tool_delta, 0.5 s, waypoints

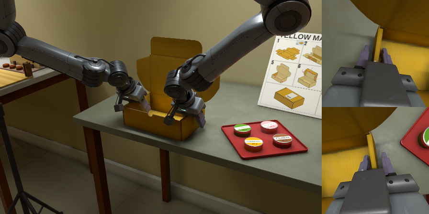R 97 504 999, 32 83 45, 83 0 -56, 35. L -95 503 1133, 32 83 46, 82 0 -57, 35. Base. Camera 532, -2 41 91, 100 5 0

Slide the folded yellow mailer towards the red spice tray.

R515504451500502500500 L514498448498502501500 B500500500
